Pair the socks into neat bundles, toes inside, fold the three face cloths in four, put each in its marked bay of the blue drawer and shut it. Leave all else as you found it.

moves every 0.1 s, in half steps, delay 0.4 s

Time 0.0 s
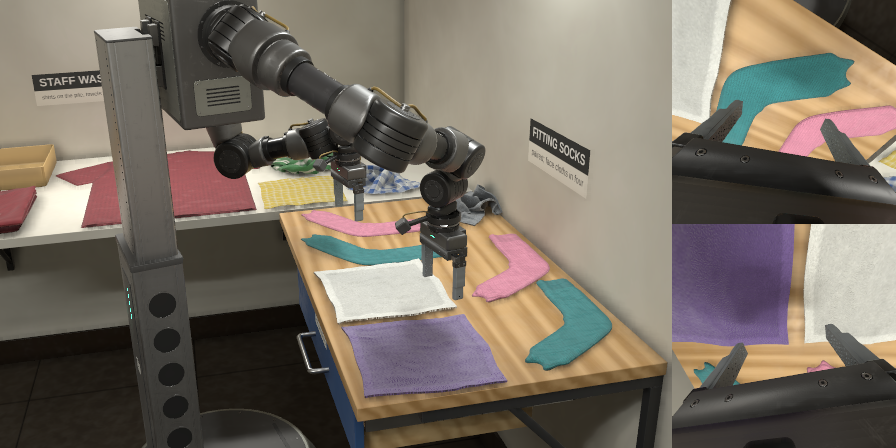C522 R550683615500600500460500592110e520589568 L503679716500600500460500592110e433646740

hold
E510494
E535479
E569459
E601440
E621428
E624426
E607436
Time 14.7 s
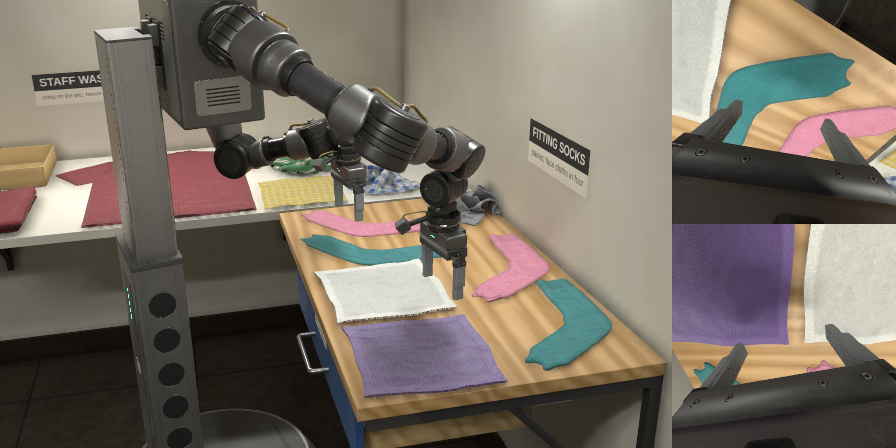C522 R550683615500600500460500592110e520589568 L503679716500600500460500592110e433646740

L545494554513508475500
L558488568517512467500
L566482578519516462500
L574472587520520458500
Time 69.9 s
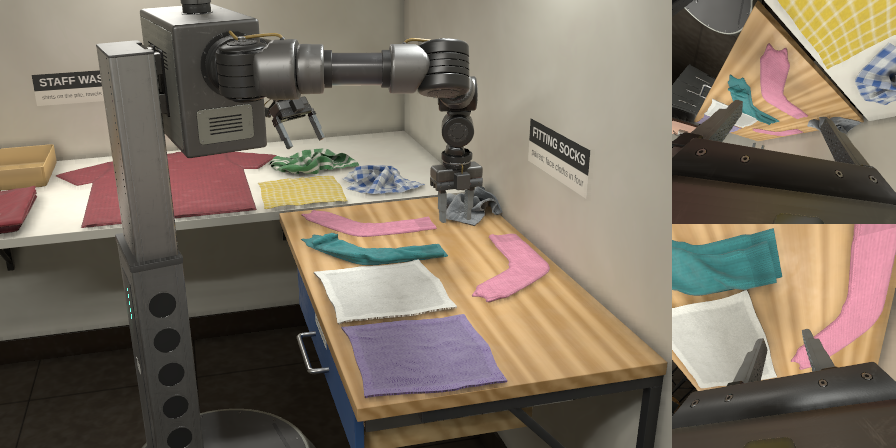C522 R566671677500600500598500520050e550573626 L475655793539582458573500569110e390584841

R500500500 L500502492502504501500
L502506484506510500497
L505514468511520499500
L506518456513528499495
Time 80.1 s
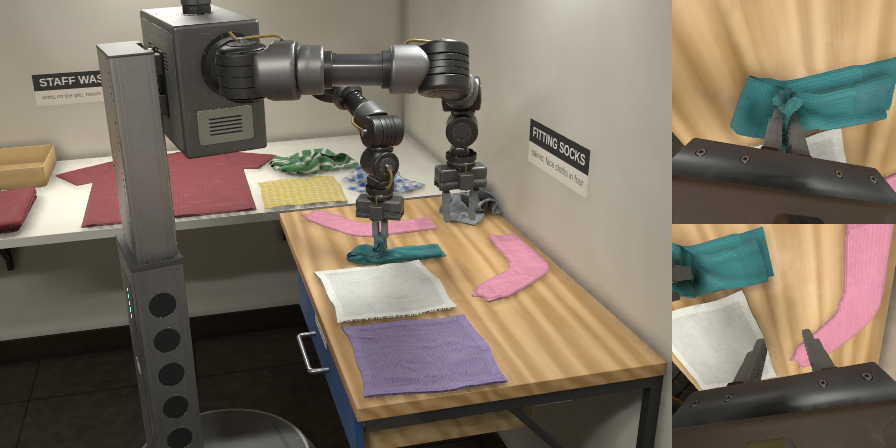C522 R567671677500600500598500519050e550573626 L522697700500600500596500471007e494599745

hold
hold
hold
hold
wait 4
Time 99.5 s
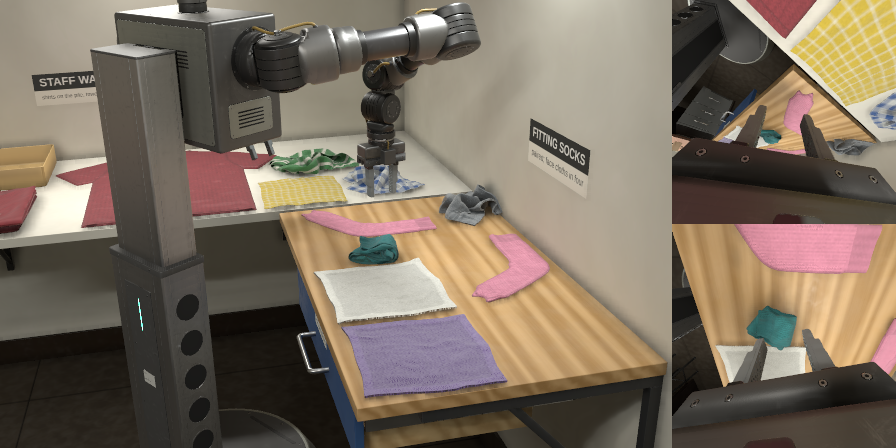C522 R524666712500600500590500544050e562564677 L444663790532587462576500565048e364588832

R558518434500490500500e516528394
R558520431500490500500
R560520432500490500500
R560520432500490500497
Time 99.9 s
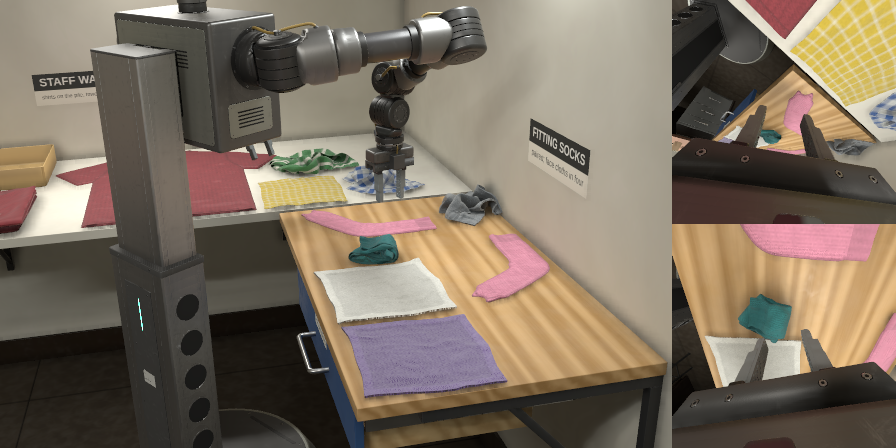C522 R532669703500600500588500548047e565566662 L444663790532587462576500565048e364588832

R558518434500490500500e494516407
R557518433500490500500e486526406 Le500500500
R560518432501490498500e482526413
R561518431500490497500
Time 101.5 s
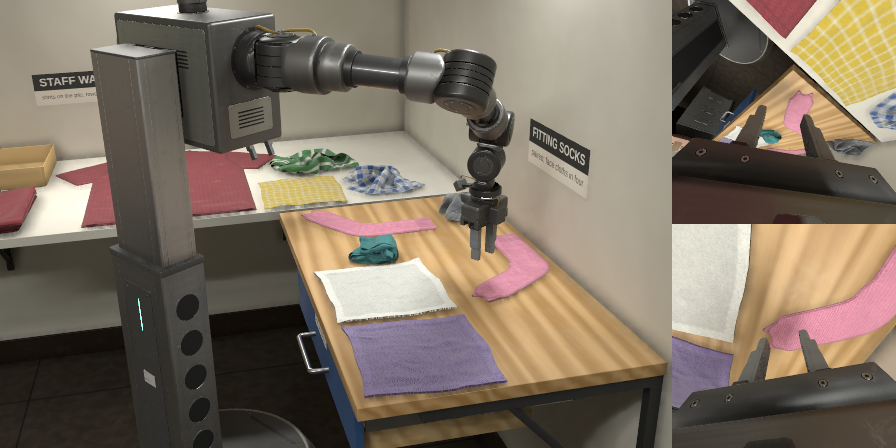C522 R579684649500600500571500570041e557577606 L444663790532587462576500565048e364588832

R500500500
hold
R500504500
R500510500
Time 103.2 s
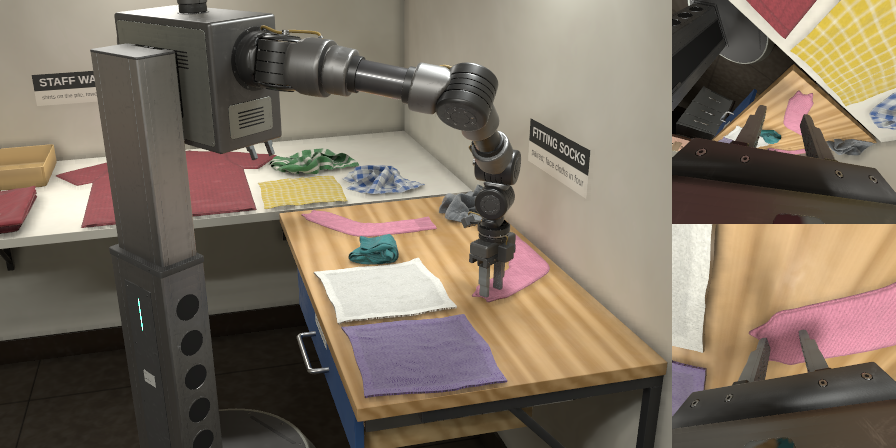C522 R581703646500600500571500570041e559585615 L444663790532587462576500565048e364588832

R500504500499500502494
hold
hold
hold
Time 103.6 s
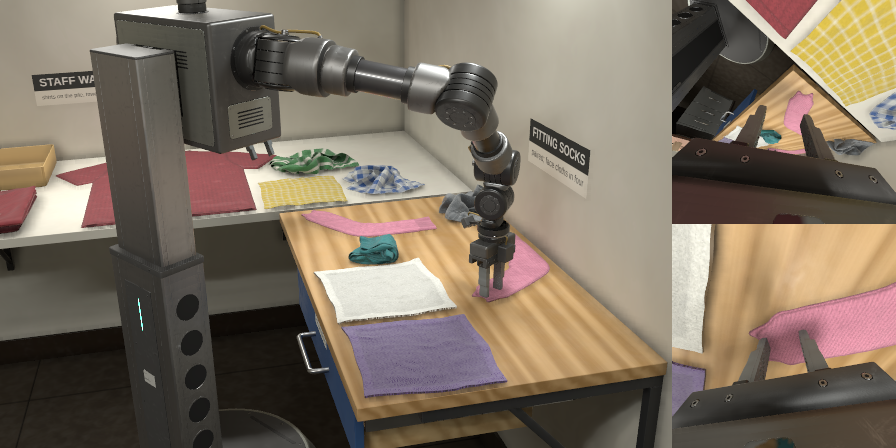C522 R581703646500600500571500570041e559585615 L444663790532587462576500565048e364588832

R498504499500500500497
R498504499500500500490
R498504499500500500495
R500504497
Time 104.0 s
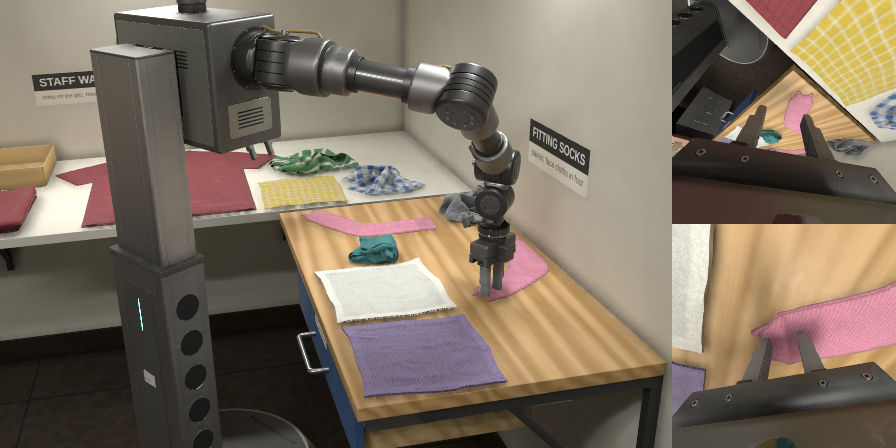C522 R581703647500600500571500570035e560585615 L444663790532587462576500565048e364588832

R500504497499500502495
hold
hold
R498504499500500500497
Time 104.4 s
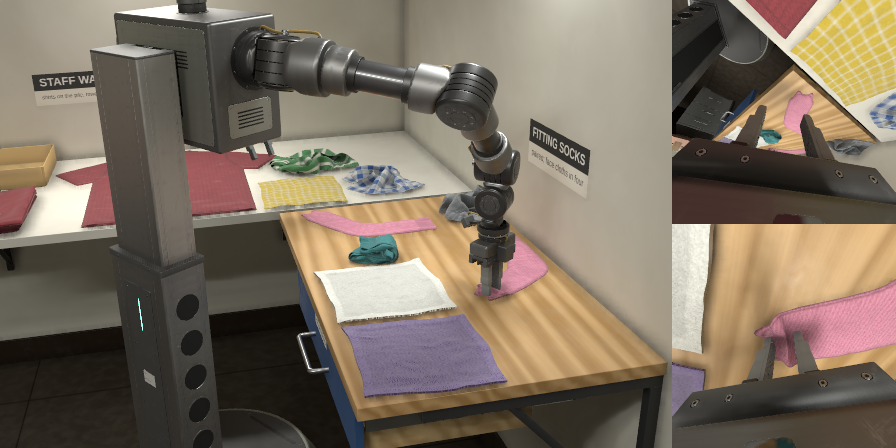C522 R581703647501600500571499570027e559585615 L444663790532587462576500565048e364588832

hold
hold
hold
R500504497499500502495
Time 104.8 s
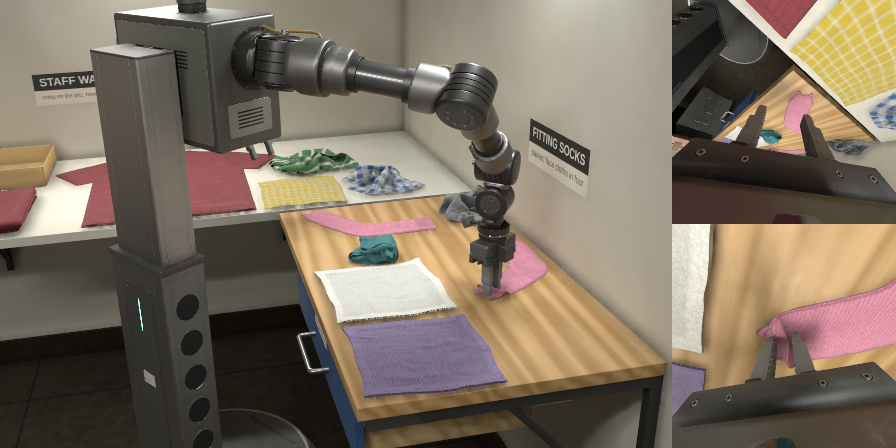C522 R581703647501600500571500570019e560585615 L444663790532587462576500565048e364588832

hold
R500502497
hold
R498502499500500500493
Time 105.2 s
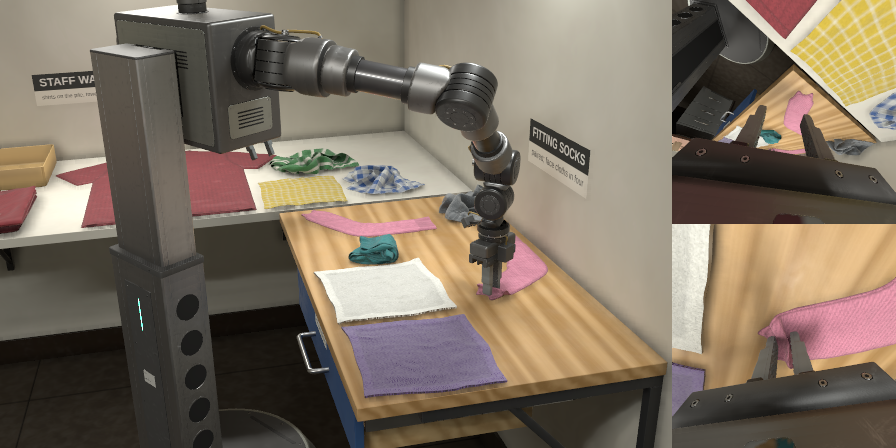C522 R581703647501600500571500570014e559585615 L444663790532587462576500565048e364588832

R498502499500500500493
hold
hold
hold
hold
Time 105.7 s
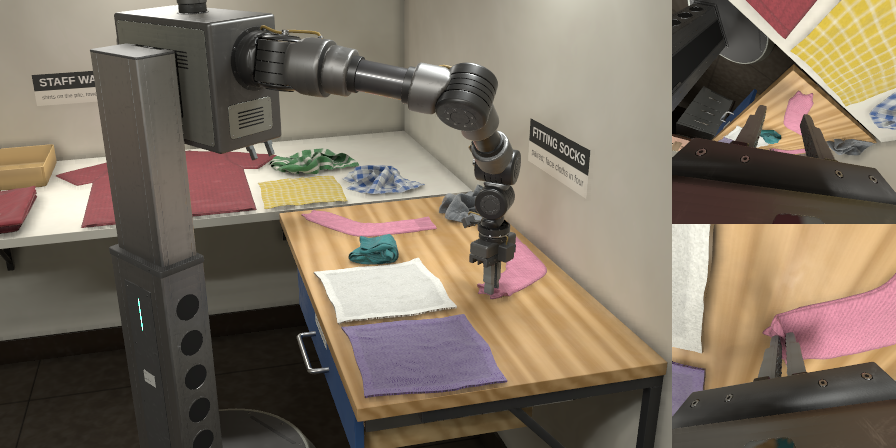C522 R581703647501600500571500570005e559585615 L444663790532587462576500565048e364588832

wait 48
R498496499 L500500500500500500503
R500490500
R502476501500502500495 L500498503500498500500
R502462504 L499498504
R502446507500504500500 L498498506500498500500
R503434510 L497498508498496499505
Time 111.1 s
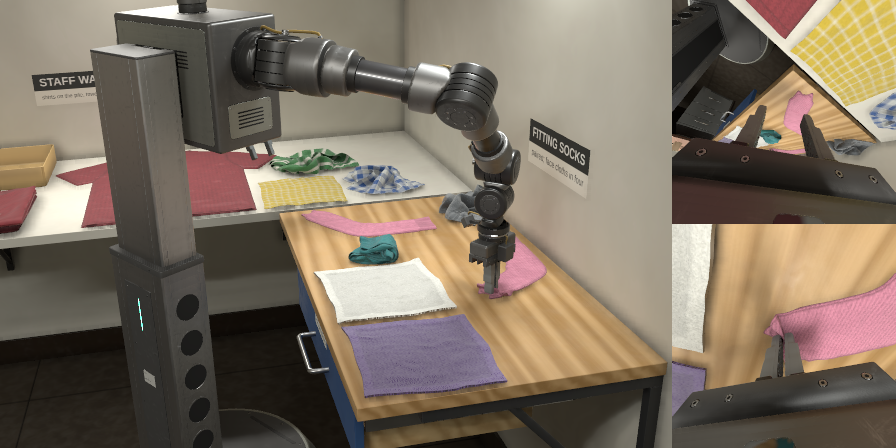C522 R581702647500600500571500570005e559584614 L444663790532587462576500565051e364588832

R505424514499504502500 L497496508
R505420516499506502500 L497496508498496499503
R507418518500508500500e499466489 L498496509501496498500
R508420519500508500500 L498496509500494500500
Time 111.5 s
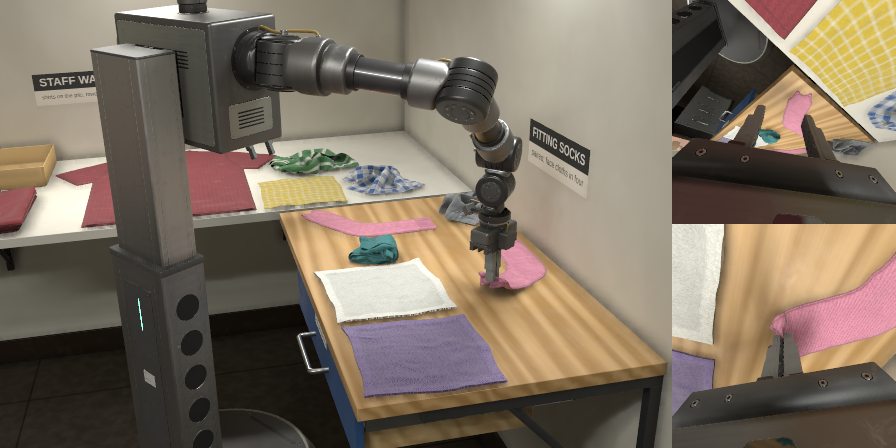C522 R582692648501600500573500569003e558580610 L444663791533587462575500567056e363587831

R510420523500514500500 L497496508498496499500
R512422527499518502500 L495498509498496499505
R516422532499520502500 L497498510498496499500
R518424536500520500500 L498496509500496500500
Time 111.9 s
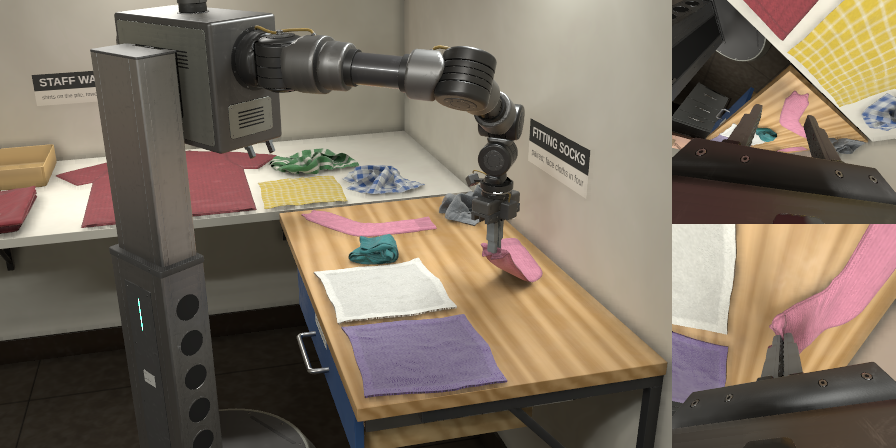C522 R583674652500600500576500564003e557573607 L444662793535586463572500569059e361587831

R516426538500522500500 L498496509500496500500
R516428538500522500500 L498496509501494498505
R517428541499520502500e512458537 L495496509500494497500
R517426543500520500500e511450541 L495496509498496499503
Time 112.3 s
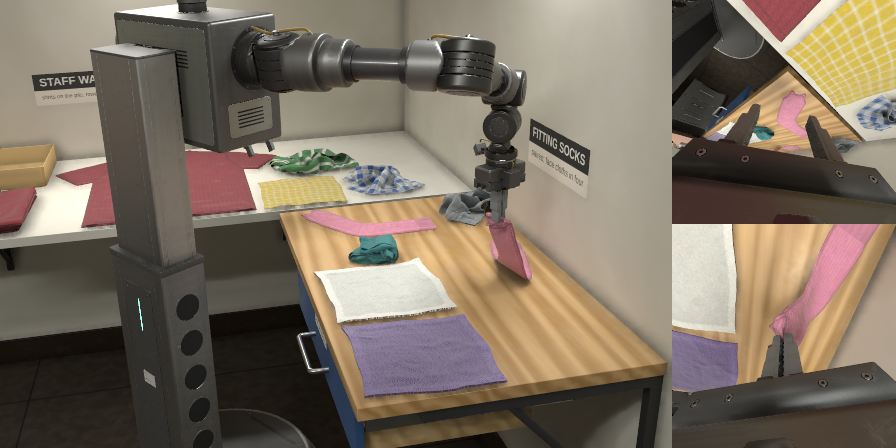C522 R586660657500600500584500554003e558568609 L443661795536586463571500571064e359586831

R514428544498522499500e508444542 L497496510498496499500
R510430546500522500500e505446542 L500496510
R505432546500524500500e503444542 L498498509500496500500
R499430547500526500500e500444543 L498496509500494500505
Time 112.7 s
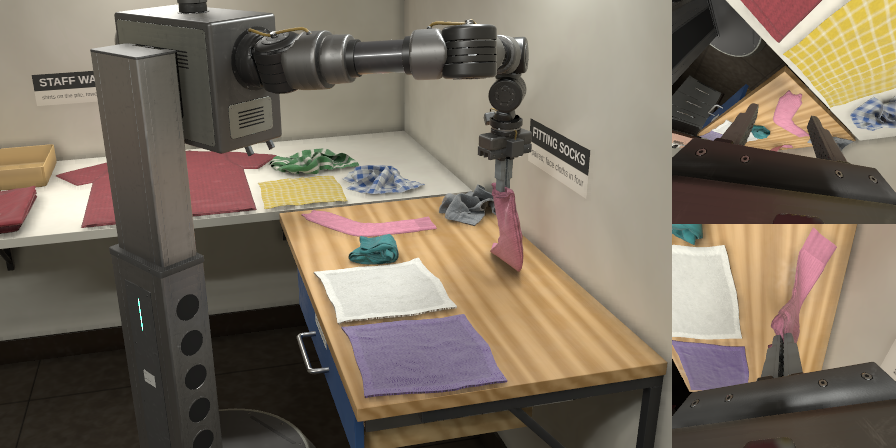C522 R590645665500600500591500542003e560561616 L442660796538585465568500573072e357586830

R493438542500528500500e497444540 L497496508498494499500
R488446539500532500500e494450534 L495496509498496499500
R487448540500536500500e494458534 L495496509500496497500
R485450542500536500500e493458535 L498496509501496498505
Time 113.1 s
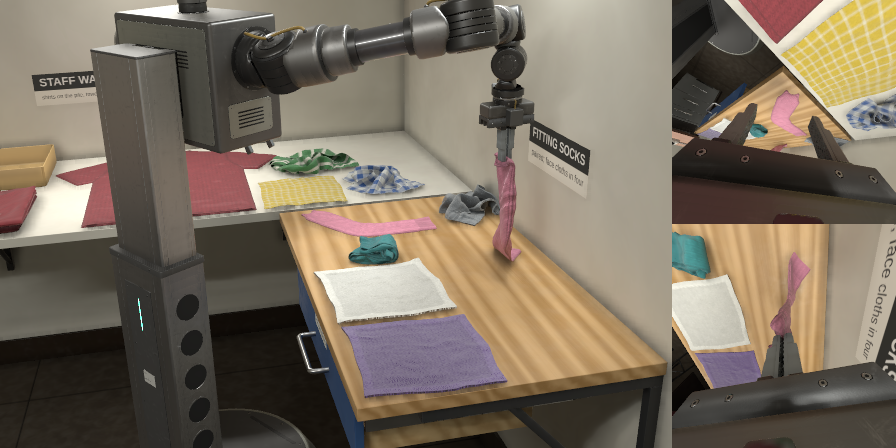C522 R591631675500600500597500526003e561549624 L442660799540585466566500575077e355585830

R484452543500534500500e492460537 L497498508500496500500
R483452545500534500500e489454540 L498496509498496499503
R482458547500536500500e491462541 L495496509498496499500
R481462548500536500500e490464543 L495496509498496499500
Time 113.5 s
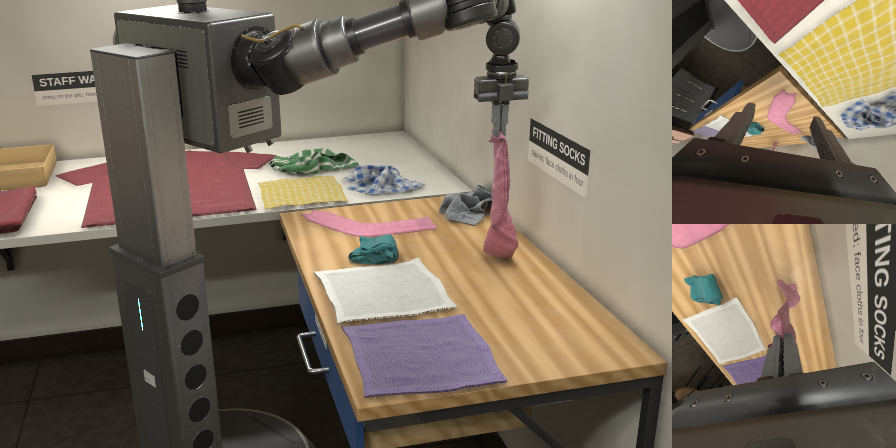C522 R588620683500600500600500502003e560540631 L441659800542584466563500577082e353585829

R479468550500536500500e491472541 L498496509500494500500
R481474551500536500500e493478542 L498496509500494500505
R480484553502536501500e493482542 L498496509
R478492551502536501500e490480543 L498496509498496499503
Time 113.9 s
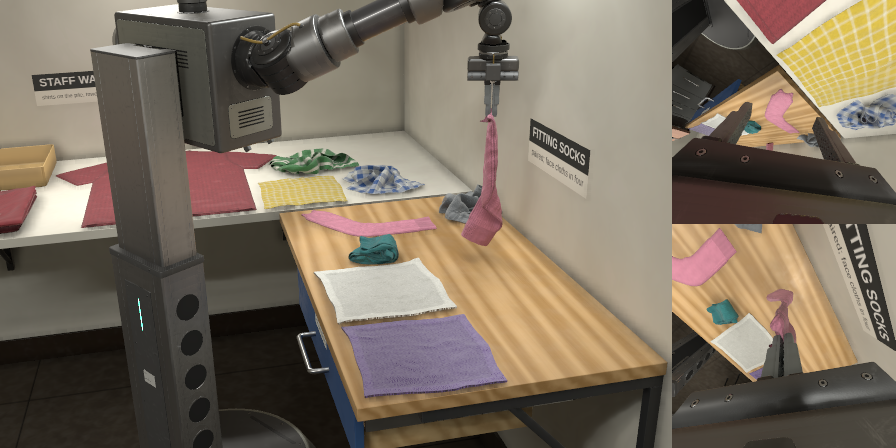C522 R585611693500600500597500477003e558532639 L441658802543584467561500579085e351584829

R475496552500536500500 L498496509498496499500
R473498552500536500500 L497496510500494497500
R471500554500536500500 L497498510
R473502552500536500500 L497498508500496500505
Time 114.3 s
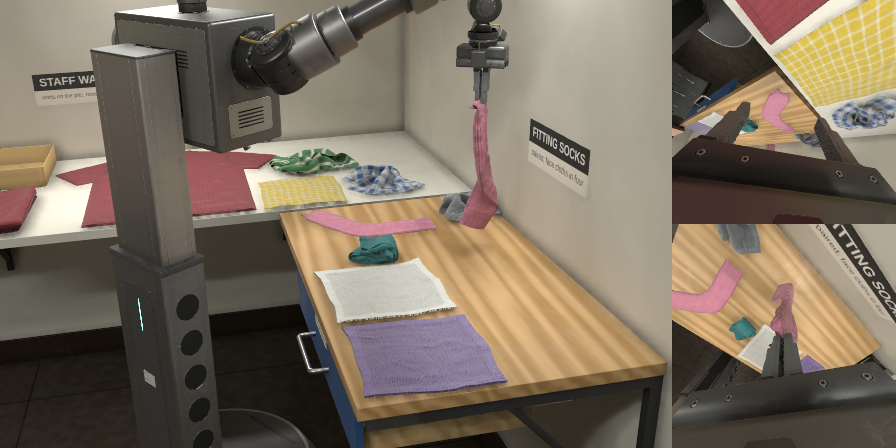C522 R581608703500600500589500454003e556527648 L441658804544584468559500581093e350584829

R471502554500534500500 L498496509500496500500
R470502555500536500500e492494547 L498496509498496499500
R467502556500536500500e488492549 L497496510498496499500
R463502558501536498500 L495496509498494499505
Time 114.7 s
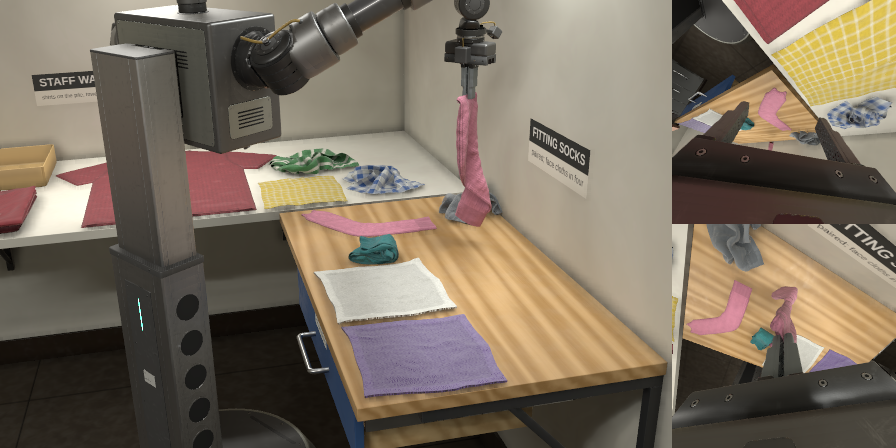C522 R574607715500600500572500431003e555527657 L440657806546583469555500583098e348584828

R463504558501536498500 L495496509
R463504558500536500500e487500550 L497496508500496500503
R463506558502536501500e484498553 L500496507500496500500
R460508558502534501500 L500496507500494497500
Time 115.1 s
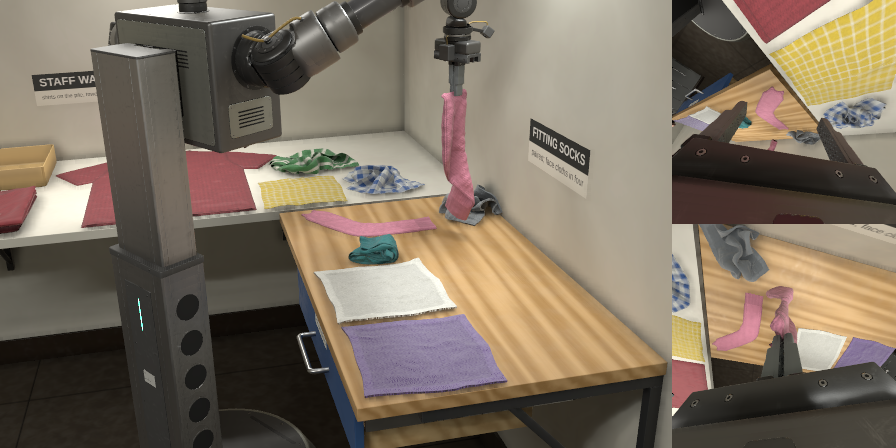C522 R568608725500600500555500417003e553526667 L439656808548583470553500585103e346583828

R460508555500532500500 L498496509
R464508550500530500500e482504549 L497496508500496500503
R470508542500526500500e481500541 L497498508
R477506533500522500500e486504532 L499498504500498500500
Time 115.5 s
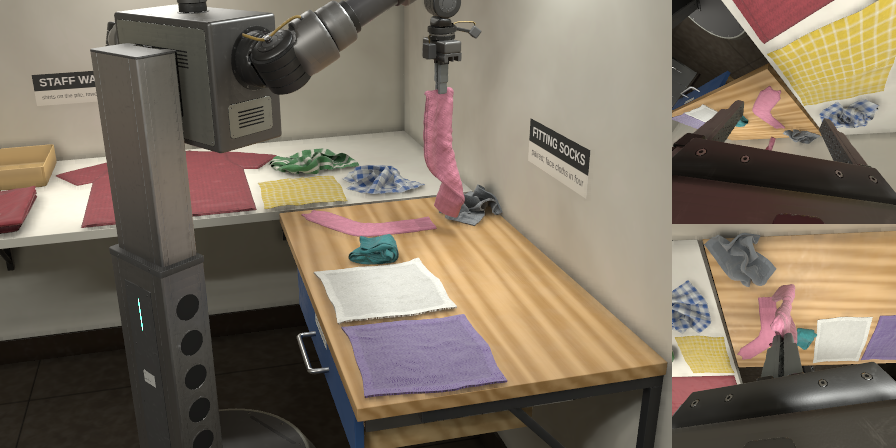C522 R561609737500600500533500406003e550527677 L439656809549582471550500586106e345583827

R484504521500514500500 L499498502
R490502513500508500500 L500498500
R495502506
hold
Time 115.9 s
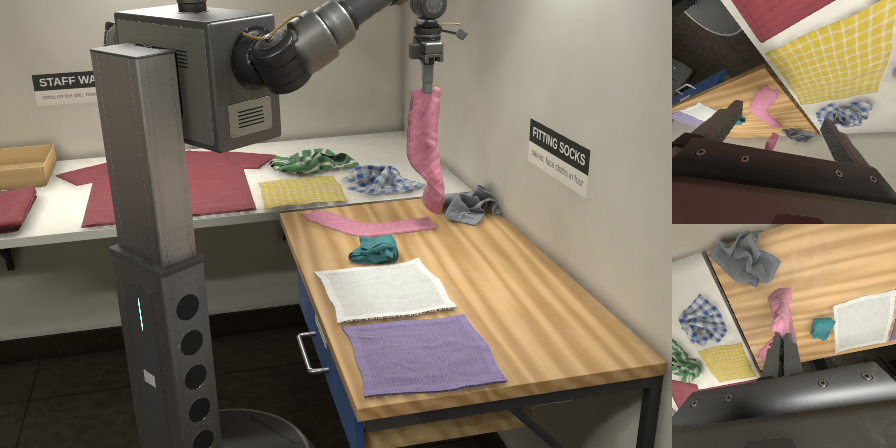C522 R554611746500600500515500401003e547528686 L439655811550582472549500587109e344583827

R500500500
hold
hold
L500500500500498500500
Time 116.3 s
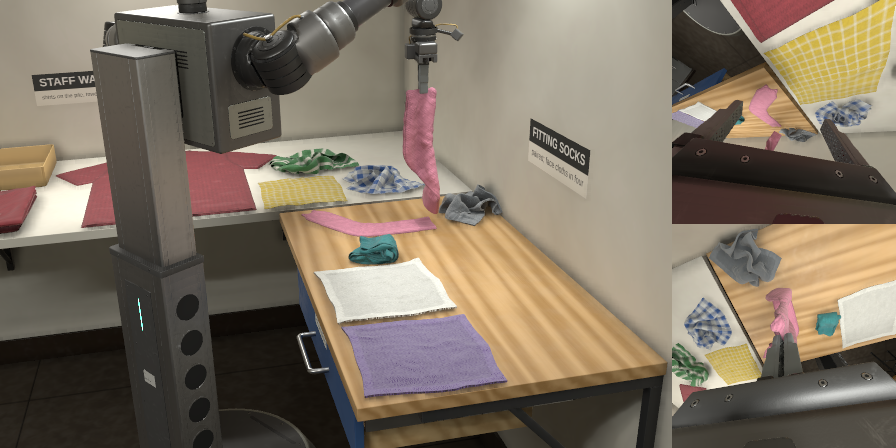C522 R553611748500600500511500401003e546528688 L439655811550582473548500588109e344583827

hold
hold
hold
hold
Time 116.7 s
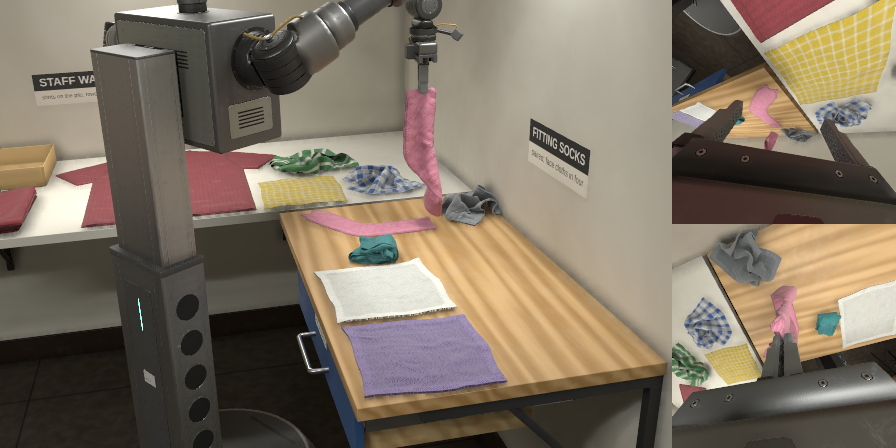C522 R553611748500600500512500401003e546528688 L439655811550582473548500588109e344583827

hold
hold
hold
hold
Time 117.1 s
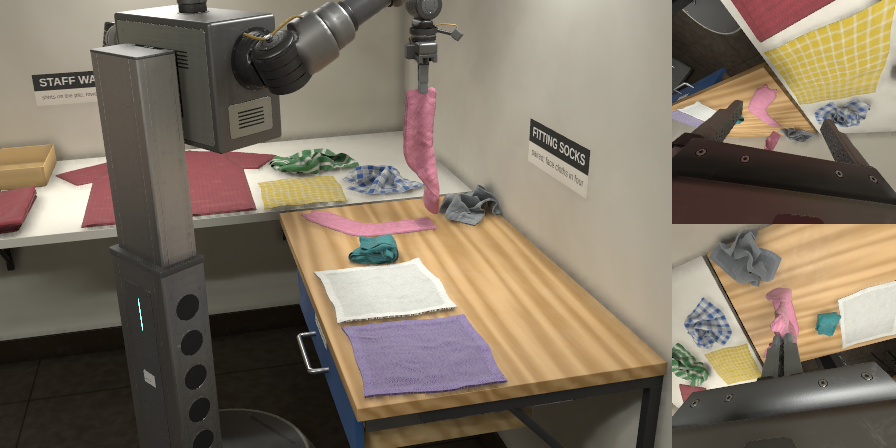C522 R553611748500600500512500401003e546528688 L439655811550582473548500588109e344583827

hold
hold
hold
hold
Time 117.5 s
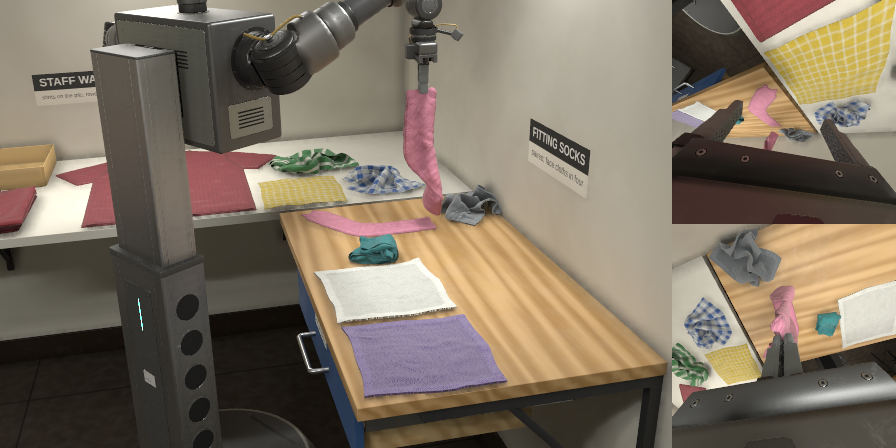C522 R553611748500600500512500401003e546528688 L439655811550582473548500588109e344583827

hold
hold
hold
hold
